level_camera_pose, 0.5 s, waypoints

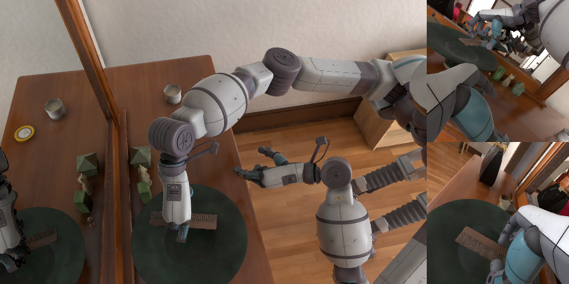R -79 839 320, 0 100 0, -5 0 -100, 19, tips 25 30 134, 26 84 136, 8 56 79. L 114 873 527, -59 42 69, 76 0 65, 59, tips 21 -4 153, 21 -112 155, 9 -54 92. Camera 983, 0 83 56, 100 0 0
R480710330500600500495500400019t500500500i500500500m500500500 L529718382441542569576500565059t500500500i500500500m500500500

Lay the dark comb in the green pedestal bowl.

R482710323499600500495500400004t501511496i502488495 Li499500500
